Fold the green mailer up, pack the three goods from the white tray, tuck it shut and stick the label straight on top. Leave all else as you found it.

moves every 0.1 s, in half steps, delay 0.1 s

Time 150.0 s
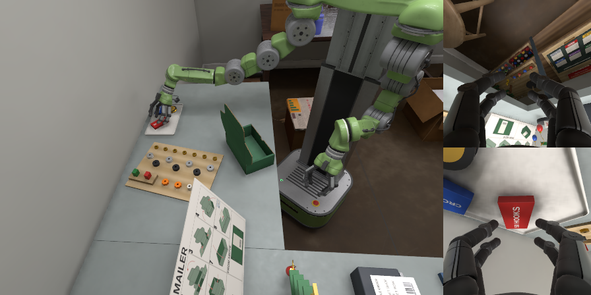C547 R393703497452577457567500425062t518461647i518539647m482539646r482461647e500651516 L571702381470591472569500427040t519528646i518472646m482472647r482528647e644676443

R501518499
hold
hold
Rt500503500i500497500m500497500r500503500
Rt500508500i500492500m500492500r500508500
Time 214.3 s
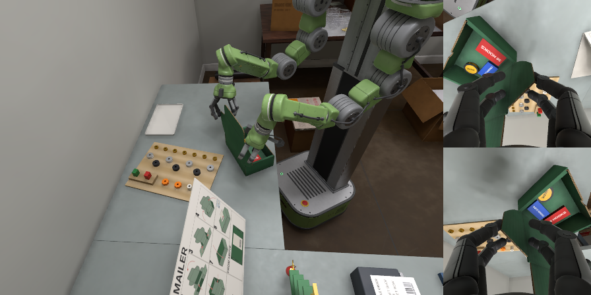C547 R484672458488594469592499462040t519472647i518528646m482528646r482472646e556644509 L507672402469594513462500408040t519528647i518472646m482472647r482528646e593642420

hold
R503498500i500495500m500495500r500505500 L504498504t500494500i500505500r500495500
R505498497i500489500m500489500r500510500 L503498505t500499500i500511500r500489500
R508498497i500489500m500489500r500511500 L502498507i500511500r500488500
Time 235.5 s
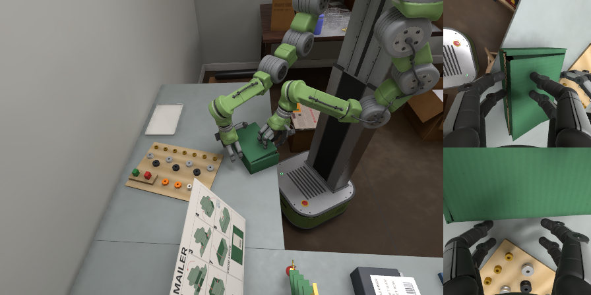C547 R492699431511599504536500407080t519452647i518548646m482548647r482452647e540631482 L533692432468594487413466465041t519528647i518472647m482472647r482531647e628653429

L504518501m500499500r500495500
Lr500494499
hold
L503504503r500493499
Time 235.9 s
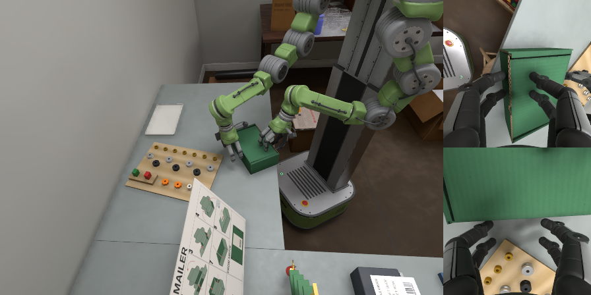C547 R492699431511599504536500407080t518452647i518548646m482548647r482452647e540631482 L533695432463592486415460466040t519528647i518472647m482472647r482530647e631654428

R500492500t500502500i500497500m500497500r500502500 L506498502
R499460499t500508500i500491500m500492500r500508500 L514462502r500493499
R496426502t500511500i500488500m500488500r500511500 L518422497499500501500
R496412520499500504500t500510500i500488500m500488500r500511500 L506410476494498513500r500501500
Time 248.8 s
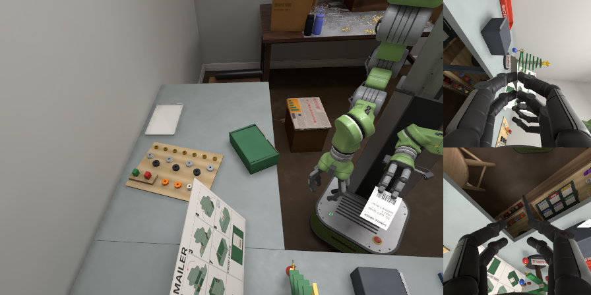C547 R567674360489598487577500436035t518475647i518525647m482525647r482475647e616639427 L612671353438517424489402487000t519505646i518495645m482495645r482506645e724656375

B502491492
B503481482
B505470471
B506460462
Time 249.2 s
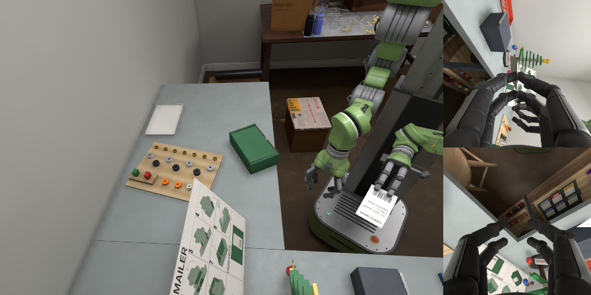C547 R561673366488598488575501434035t518475647i518525647m482525647r482475647e609639434 L606671357435517426489402487000t519505646i518495645m482495645r482506645e714656376

B507452454
B507446448
L502498504 B508441443
B508439441
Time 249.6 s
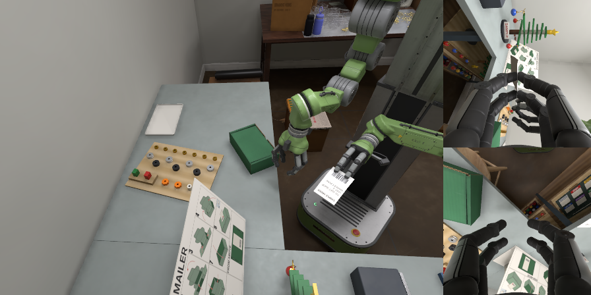C547 R534674396487599489564500423035t518475647i518525647m482525647r482475647e592639457 L577671381425517436487402489000t519505646i518495645m482495645r482506645e687656384

B508438440
B507439442
B507442444
B507447449
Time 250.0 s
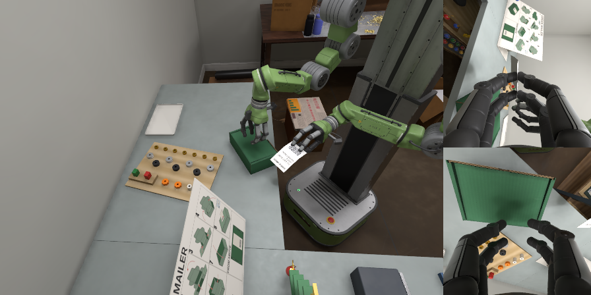C547 R508674437485598491550500413035t518475647i518525647m482525647r482475647e576639487 L548671415415517450485402491000t519505646i518495645m482495645r482506645e657656398

B507455456
B506463464
B504472473
B502483483
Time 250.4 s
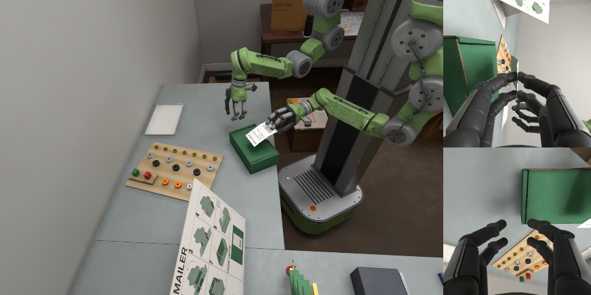C547 R495674469484598493539500408035t518475647i518525647m482525647r482475647e569639507 L531671442409517461484402494000t519505646i518495645m482495645r482506645e639656409

B501493493
hold
hold
hold
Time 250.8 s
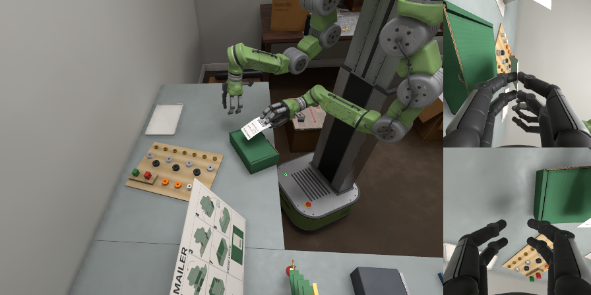C547 R493673473484598494537500407035t518475647i518525647m482525647r482475647e568639509 L530671445409517463484402494000t519505646i518495645m482495645r482506645e638656411

hold
hold
hold
hold
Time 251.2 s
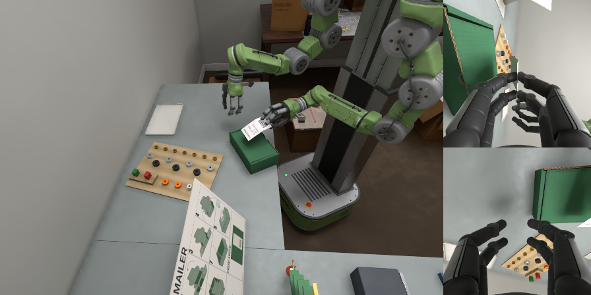C547 R493674473484598494537500407035t518475647i518525647m482525647r482475647e568639509 L529671446409517463484402494000t519505646i518495645m482495645r482506645e637656411

hold
hold
R504506456502500494500 L486508498506500487500
R506514412505498488500 L470518495511498472500t500484491i500520489m500518491r500478488
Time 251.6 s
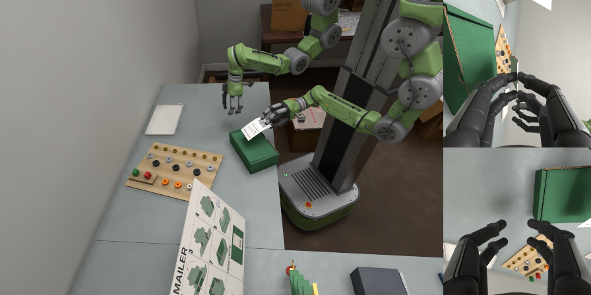C547 R493674472484599494537500407035t518475647i518525647m482525647r482474647e567638507 L529671445409519463483402493000t519505646i518495645m482495645r482506645e637656412

R506518391505498488500 L468524493510498477500
R508520392505498488500 L477526493506500487500
R513522402504498490500 L487526494502500494500
R516526415501498493500 L493526496
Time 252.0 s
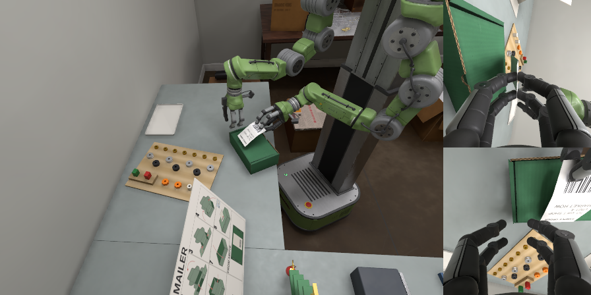C547 R495678450494600499538501408035t518475647i518525647m482525647r482474647e558633495 L523677444413534464469406487000t519505646i518495645m482495645r482505645e635656416

R523532432498500496500 L500524500501500496500
R525536448499500499500 L503520503504500493500
R519536466 L507518504507500483500
R512534481 L507514504510500477500
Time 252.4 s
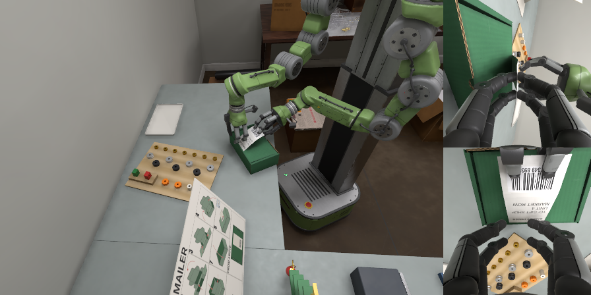C547 R499686436497600499538501408035t518475647i518525647m482525647r482474647e557634489 L523682444415538464465408485000t519505646i518495645m482495645r482505645e635657417

R505530494 L504508504507500483500
R503526500 L503502503
R501514501
hold
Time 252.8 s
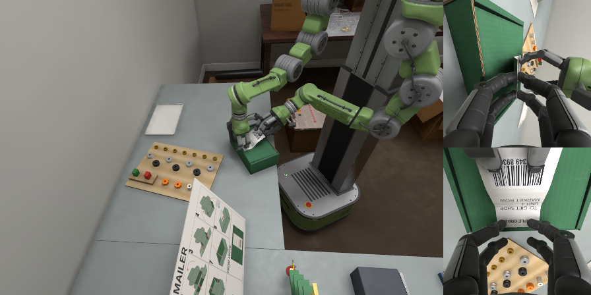C547 R500691434496600499538500408034t518475646i518525646m482525647r482474647e557636489 L523685444419548466455412481000t519505646i518495645m482495645r482505646e635656418

hold
Lt500492496i500510496m500510496r500489495
Ri500502501 Lt500499500i500501500m500501500r500499500
Lt500501500i500499500m500499500r500501500
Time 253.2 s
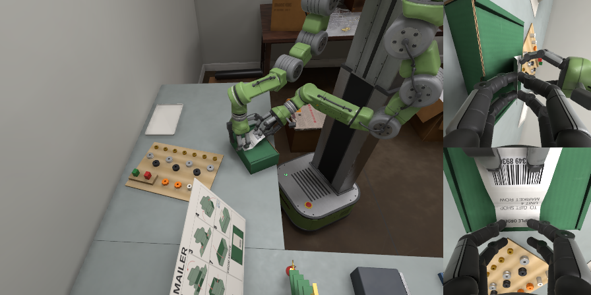C547 R500691434497600499538500408034t518475646i518525646m482525647r482474647e557635489 L523684444419548466455412481000t519506646i518495646m482494646r482506646e635656418

Lt500502500i500498500m500498500r500501500
Lt500502499i500498499m500498499r500502499
Lt500503499i500497499m500498499r500502499
Ri500503502 Lt500509500i500490500m500491500r500509500
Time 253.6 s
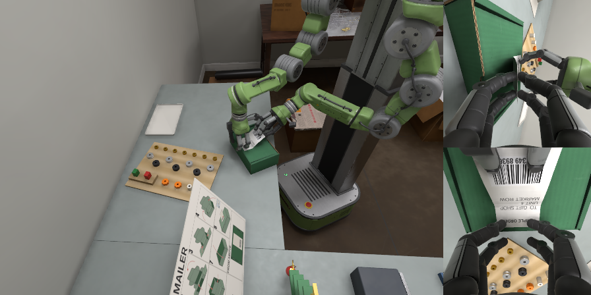C547 R500691434497600499538500408034t518475646i518525646m482525647r482474647e557636489 L524684444419548466456412481000t519508646i518492646m482492646r482508646e635656418

Lt500514501i500483500m500486501r500514501
Rt501500501 Li500482500
Li500484501
Li500490500
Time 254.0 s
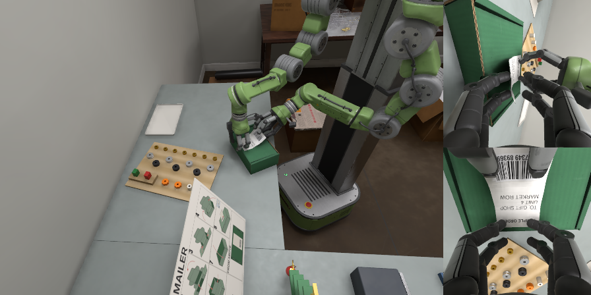C547 R500691434497600499539500408034t518475647i518524646m482525647r482474647e557635489 L524684444419548466456412481029t519521647i518476646m482480646r482520647e635656418

Rt500499500i500504501 Lm500498500
Li500498500r500501500
Li500501501
Li500503501
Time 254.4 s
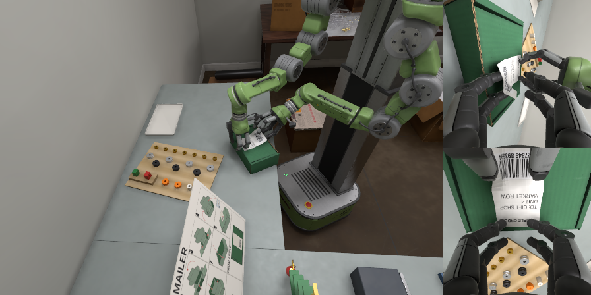C547 R500691434497600499539500408034t519475647i518525646m482525647r482474647e557636489 L524684444419548466456412481037t519522647i518469646m482477646r482523647e635656418

Li500504501
Ri500504502 Li500505500
Li500505500
Li500505500
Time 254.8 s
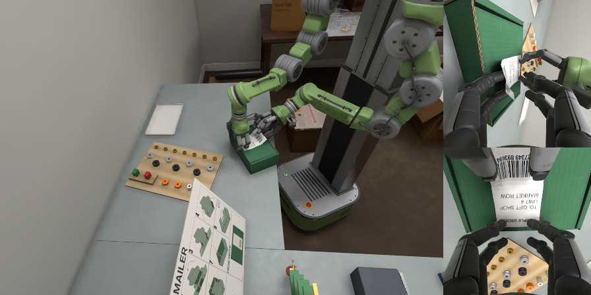C547 R500691434496600498538500408034t519475647i518525646m482525647r482474647e557636489 L524684444419548466456412481033t519522647i518473647m482477646r482523647e635656418

Ri500505502 L501500499
Li500503500
hold
hold
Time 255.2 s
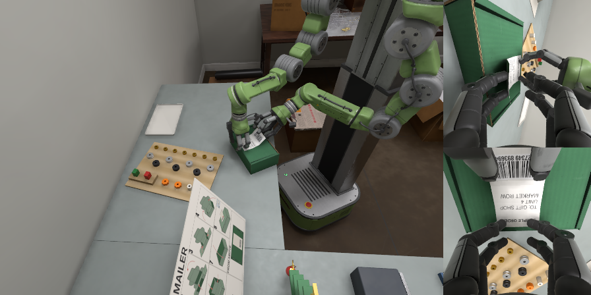C547 R500691434497600498538500408034t519475647i518525646m482525647r482474647e557636489 L524684444419548466456412481029t519522647i518478647m482477646r482523647e635656418

L500500500
Rt499499500i500506502 L510498504
L526490510i500499500
L538486515
